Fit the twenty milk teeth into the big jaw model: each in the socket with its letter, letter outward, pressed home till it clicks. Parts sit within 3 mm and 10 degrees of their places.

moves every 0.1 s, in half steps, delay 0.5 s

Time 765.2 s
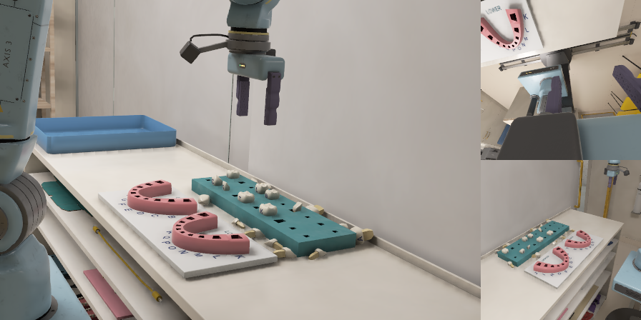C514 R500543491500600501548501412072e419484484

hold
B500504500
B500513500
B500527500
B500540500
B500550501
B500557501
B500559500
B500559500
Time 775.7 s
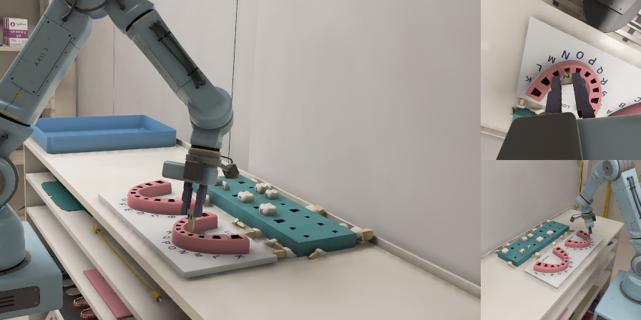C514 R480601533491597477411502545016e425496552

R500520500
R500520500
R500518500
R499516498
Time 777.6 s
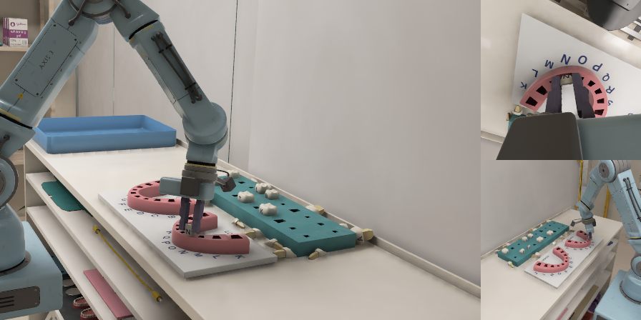C514 R480608533492597477411503545016e429499554

R500496500
R502482503
R506468508
R517470509502504499500
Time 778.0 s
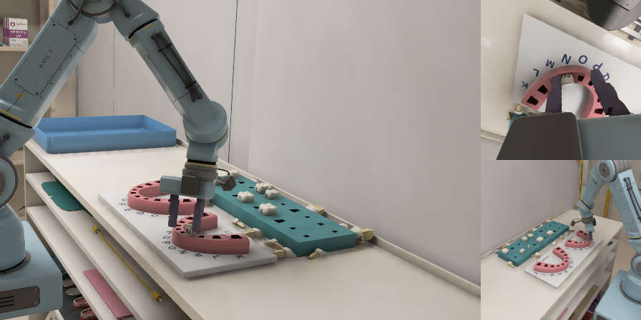C514 R480608532493597477411504545049e429499554

R534482511502510499500
R565494515503520498500
R593500524506530498500e563540509
R613504531508536497500e577554508
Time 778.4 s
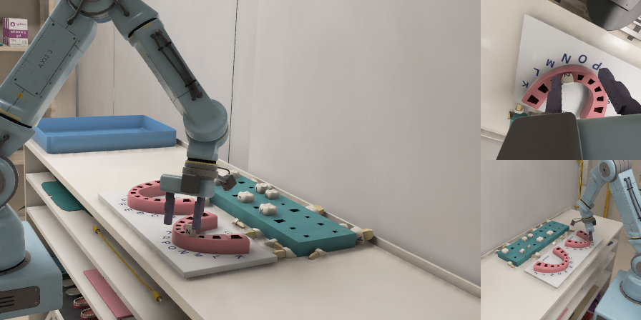C514 R480605533492597477411504545052e427497553

R619506532508538497500
R617510530508536497500
R606518529508534497500
R584532523506528498500
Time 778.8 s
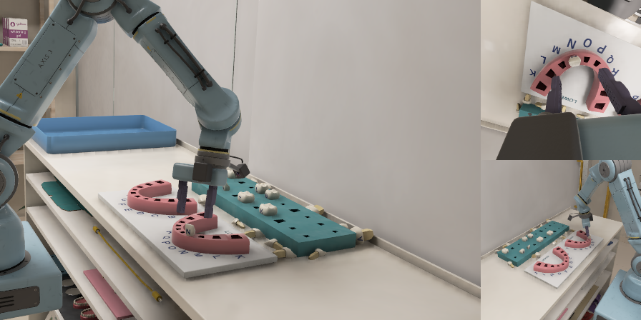C514 R490601536491598480416504555052e434502555

R560544514503518498500
R531542507502510499500
R508534501
R500520500
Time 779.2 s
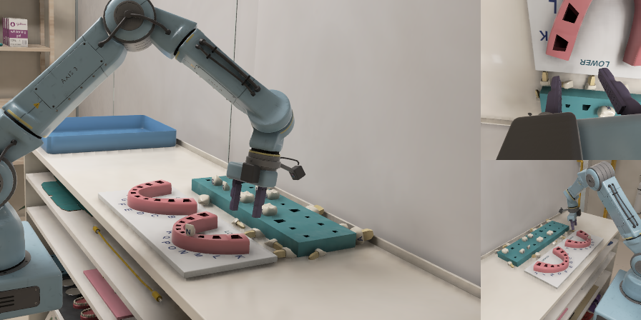C514 R515603543488599488435501576052e451517557

hold
hold
hold
hold
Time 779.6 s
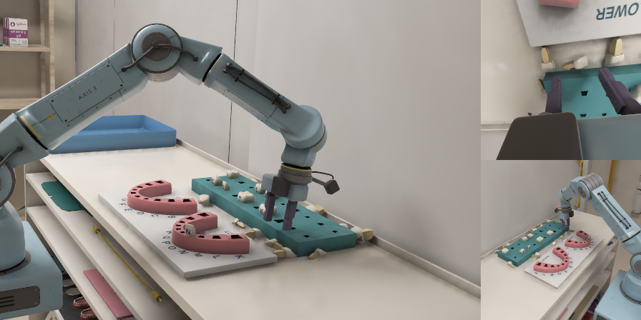C514 R526611546487599492445500583052e459527557

R499514498
R497528500502502499500
R497530500
R496524498
R497520500
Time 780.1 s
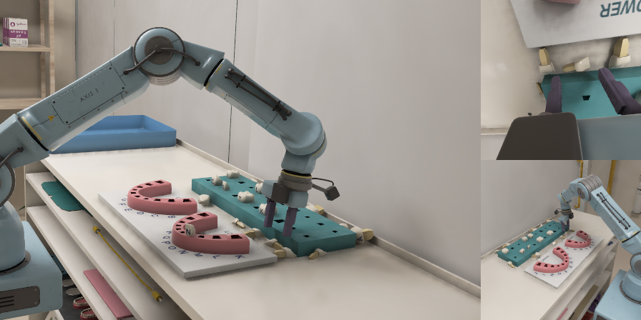C514 R526612546488599492445500583052e459527558

R497516500
R498508501
R500502500
hold
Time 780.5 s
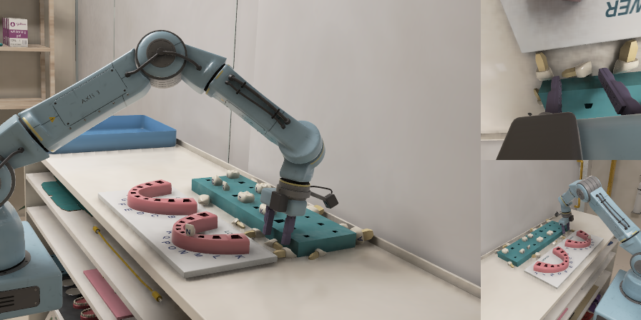C514 R525618546488599493445500584052e460529558

hold
hold
R500500500499500498460
R500500500499500498460
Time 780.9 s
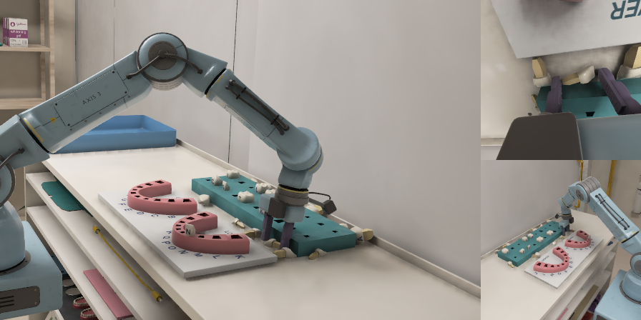C514 R525620546488599493445499584052e461530558

R500500500500500500460
R499500498501500502490
R499504498500500500490
R500506497497500500490
R500508497497500500490
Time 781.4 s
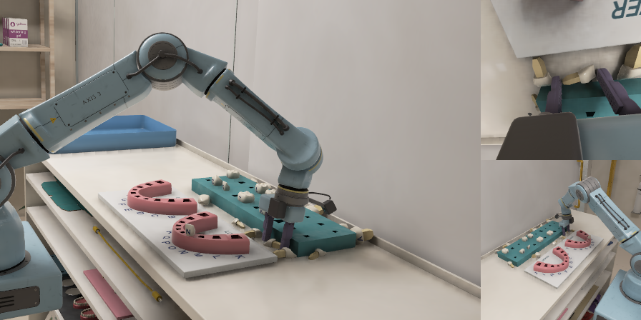C514 R525620546489599492445500584043e461529558

R502508496497500500490
R502506496
R502498496
R502486496
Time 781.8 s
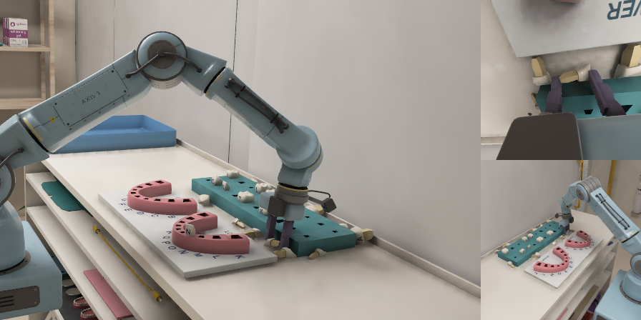C514 R525619546488599494445499584038e461529558

R502470496499500498490
R502464499499500498490
R500464497499500498490
R500470500499500498478
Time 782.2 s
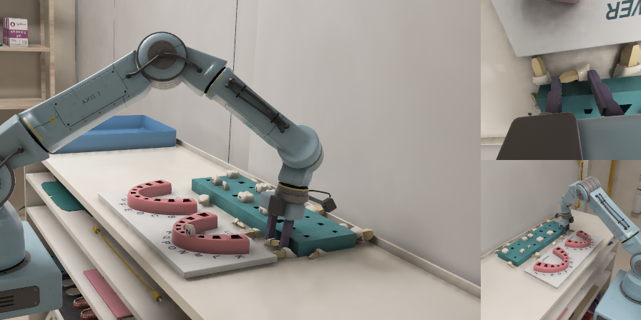C514 R525618546488599493445499584036e461529558

R500486500
hold
hold
R509496505503480498540
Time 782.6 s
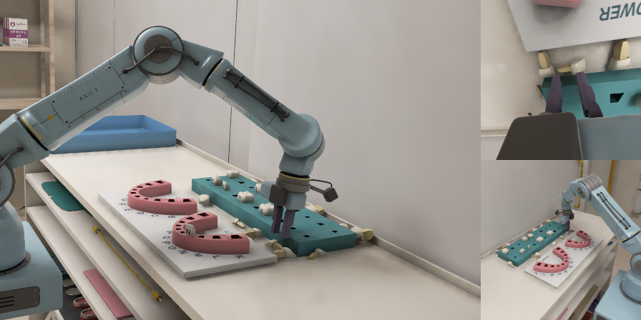C514 R525611546489599493445499584016e458525557

R521494514505458493540
R534494521507434489540
R545498525505414486537
R549500527503406485500
